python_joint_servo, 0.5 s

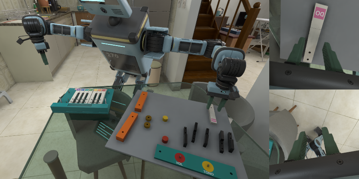R joints 140 74 -89 123 -78 101 78, 419 -352 136, -1 0 -100, -47 -88 0, 32. L joints 132 107 -93 103 -91 94 2, 322 629 53, -1 0 -100, 10 -99 0, 37. Torso joints 265. Base. Camera 940 481 479, -77 -33 -55, -41 91 2
right.servo_j([2.452, 1.289, -1.555, 2.144, -1.361, 1.757, 1.366])
right.gripper.move(0.032)
left.servo_j([2.304, 1.868, -1.618, 1.800, -1.585, 1.642, 0.032])
left.gripper.move(0.037)
torso.move(0.265)
base.move(0.000, 0.000, 0.000)

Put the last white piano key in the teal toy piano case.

left.servo_j([2.268, 1.868, -1.666, 1.791, -1.594, 1.561, 0.023])
